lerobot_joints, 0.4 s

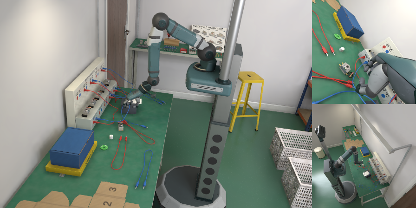R joints -21 54 129 -48 -12, 475 170 930, 17 -7 -98, 85 51 11, 12, tips 17 28 106, 18 66 108, 6 43 74. Torso joints 830. Base. Camera 48 1718 1824, 15 -87 -47, -97 -21 8
{"j1.pos": -21.3, "j2.pos": 54.5, "j3.pos": 129.2, "j4.pos": -47.7, "j5.pos": -11.9, "grip.pos": 12, "thumb_x.pos": 17.4, "thumb_y.pos": 28.0, "thumb_z.pos": 106.1, "index_x.pos": 17.8, "index_y.pos": 65.9, "index_z.pos": 107.7, "middle_x.pos": 6.1, "middle_y.pos": 43.2, "middle_z.pos": 74.3, "t1.pos": 830.3, "forward.pos": 0.0, "left.pos": 0.0, "turn_left.pos": 0.0}

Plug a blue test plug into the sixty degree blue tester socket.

{"j1.pos": -24.7, "j2.pos": 66.5, "j3.pos": 131.9, "j4.pos": -67.8, "j5.pos": -42.9, "grip.pos": 12, "thumb_x.pos": 17.4, "thumb_y.pos": 27.8, "thumb_z.pos": 106.3, "index_x.pos": 17.7, "index_y.pos": 66.1, "index_z.pos": 107.7, "middle_x.pos": 6.1, "middle_y.pos": 43.3, "middle_z.pos": 74.4, "t1.pos": 830.2, "forward.pos": 0.1, "left.pos": 0.0, "turn_left.pos": 0.0}
